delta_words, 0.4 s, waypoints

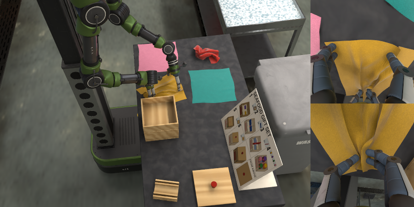R -137 1550 1175, 1 100 -1, 37 -1 -93, 15, tips 0 -16 143, 12 16 145, -12 16 145. L 16 1550 1264, 0 100 1, 38 1 -93, 120, tips 0 69 145, 12 -68 147, -12 -68 147. Base. Camera 1566, -5 81 58, 100 7 0

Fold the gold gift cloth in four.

R near 1 tipaway 0 close 13t500506499i500493499m500494500 L right 0 tipaway 0 close 1t500500500i500500500m500500500 B500500500
